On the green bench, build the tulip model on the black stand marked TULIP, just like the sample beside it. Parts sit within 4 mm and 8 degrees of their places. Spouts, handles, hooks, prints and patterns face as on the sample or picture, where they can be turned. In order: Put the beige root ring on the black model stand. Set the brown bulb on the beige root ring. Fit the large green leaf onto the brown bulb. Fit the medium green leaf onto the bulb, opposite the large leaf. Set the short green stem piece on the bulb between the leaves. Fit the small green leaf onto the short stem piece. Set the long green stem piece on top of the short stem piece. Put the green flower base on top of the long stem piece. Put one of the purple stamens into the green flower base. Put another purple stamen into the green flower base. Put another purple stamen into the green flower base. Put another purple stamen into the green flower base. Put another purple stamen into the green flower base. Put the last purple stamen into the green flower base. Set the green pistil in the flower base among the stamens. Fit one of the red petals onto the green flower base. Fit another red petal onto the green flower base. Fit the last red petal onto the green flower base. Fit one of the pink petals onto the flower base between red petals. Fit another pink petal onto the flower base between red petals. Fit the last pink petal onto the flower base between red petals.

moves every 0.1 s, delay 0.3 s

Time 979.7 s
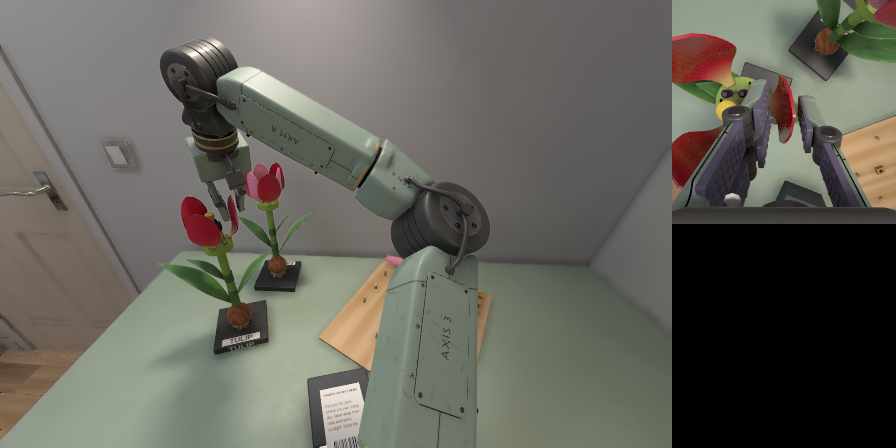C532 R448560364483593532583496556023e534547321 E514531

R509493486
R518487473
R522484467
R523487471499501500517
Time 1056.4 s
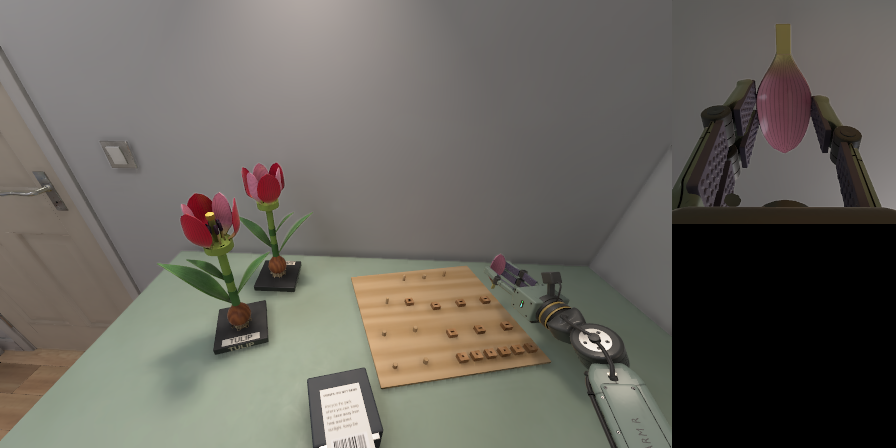C532 R611618378487513598401497487043e588619233 E514531

hold
hold
R499513500
R498525500
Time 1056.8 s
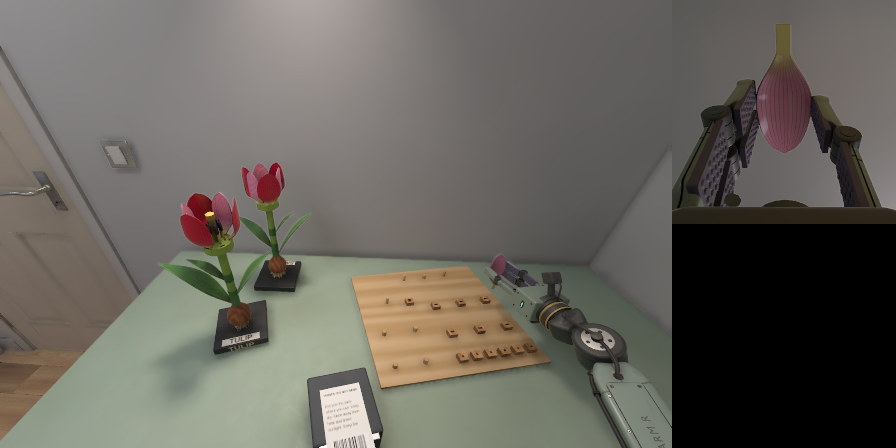C532 R611618378487514598401497487043e590614232 E514531

R498525500
R499517500
R500509500
hold
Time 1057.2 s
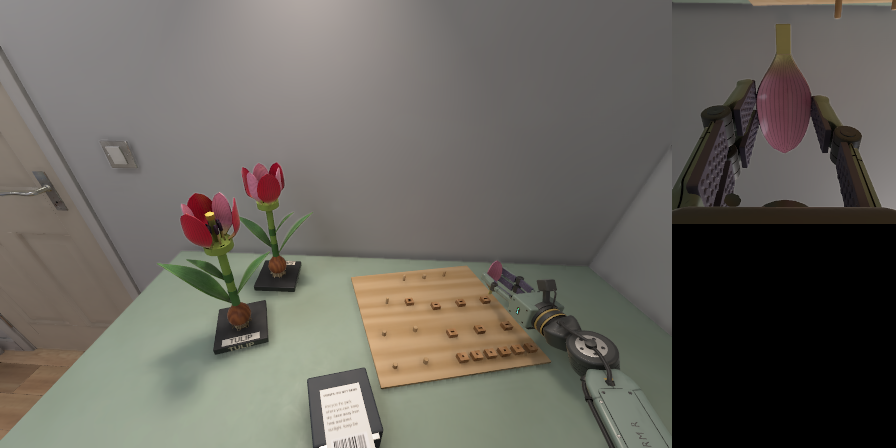C532 R610624378487514598401497487043e588618232 E514531

hold
hold
R500501502
R500503504
hold
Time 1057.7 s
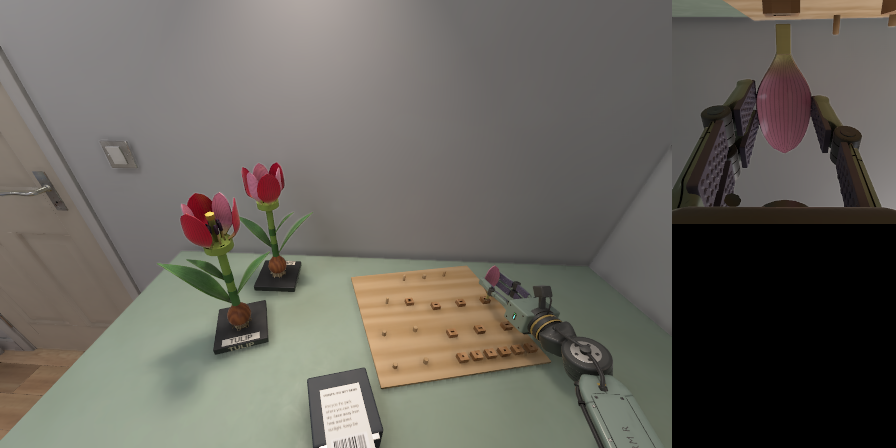C532 R610628378487514598401497487043e587622233 E514531

hold
hold
R500500500
hold
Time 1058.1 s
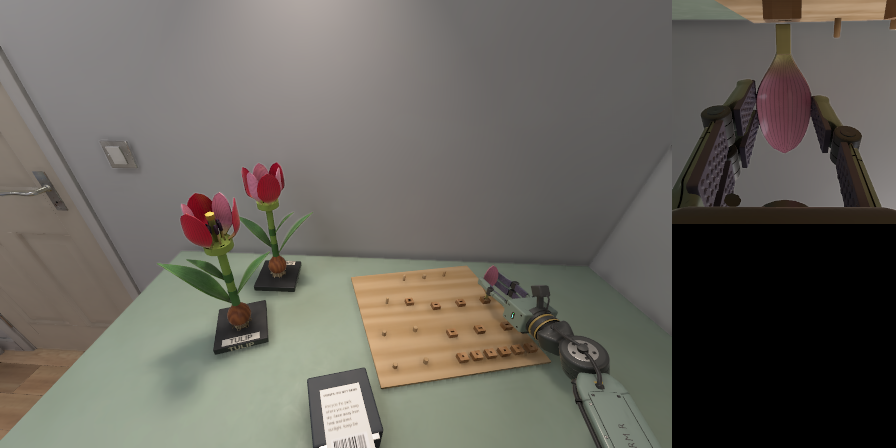C532 R610629379487514598401497487043e587622234 E514531

R500502500
R500503500
R500503500
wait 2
R500500501
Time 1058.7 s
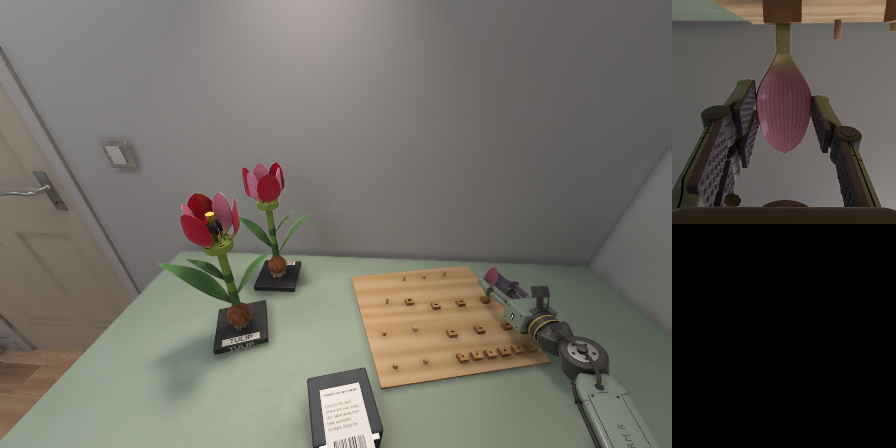C532 R610629379487513598401497487043e587623234 E514531

R500499501
hold
R500499500
hold
hold
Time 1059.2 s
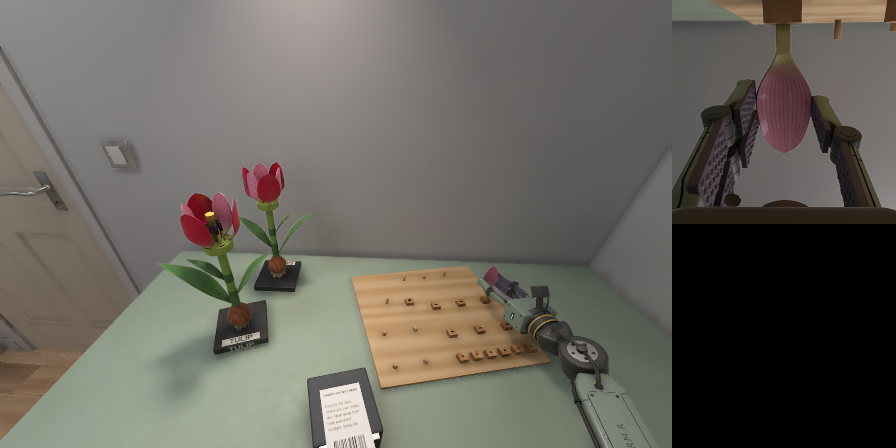C532 R610629379487514598401497487043e587622234 E514531

R500502500
R500503500
hold
R500501500
hold
